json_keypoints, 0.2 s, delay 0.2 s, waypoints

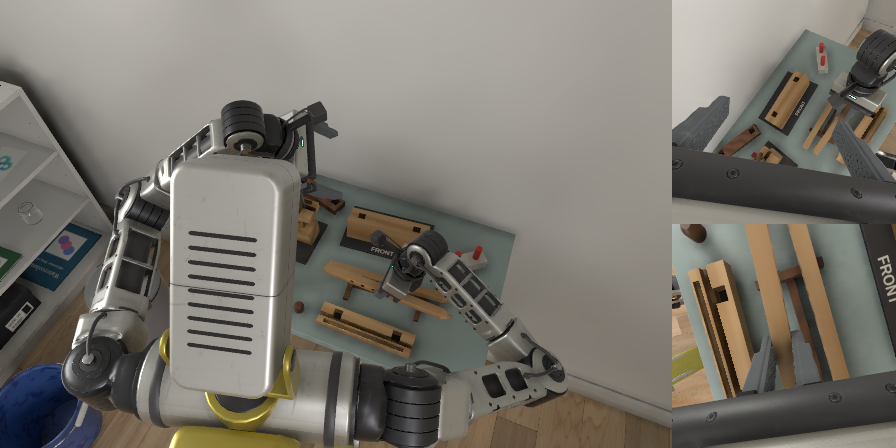R 373 -185 65, 7 35 -93, 95 -31 -4, 17. L 447 -70 381, 38 -58 -72, -92 -17 -36, 110. Base. Camera -148 -152 1006, 59 8 -80, 11 -99 -1
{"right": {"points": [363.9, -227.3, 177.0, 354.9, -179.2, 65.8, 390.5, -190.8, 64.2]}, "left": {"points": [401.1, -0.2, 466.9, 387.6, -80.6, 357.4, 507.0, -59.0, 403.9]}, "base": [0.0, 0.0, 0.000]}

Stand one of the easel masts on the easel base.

{"right": {"points": [371.9, -268.4, 201.6, 374.6, -207.4, 97.8, 389.6, -220.1, 92.7]}, "left": {"points": [401.0, -0.3, 466.9, 387.4, -81.1, 357.8, 506.9, -58.7, 403.7]}, "base": [-0.6, 0.0, 0.000]}
